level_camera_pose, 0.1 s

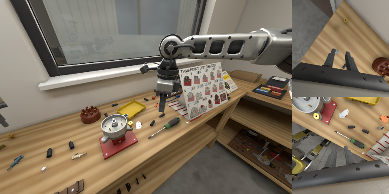R 64 229 310, -4 100 0, 26 1 97, 25. L -531 267 239, -16 98 6, 51 3 86, 32. Base. Head -18 31. Camera 413, 0 51 86, 100 0 0
R516557327496600500526501597025 L367567310484598506551503586032 B500500500 E500500

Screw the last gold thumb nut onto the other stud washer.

R520556328500600500525500597025 L357574316479597507540502591032
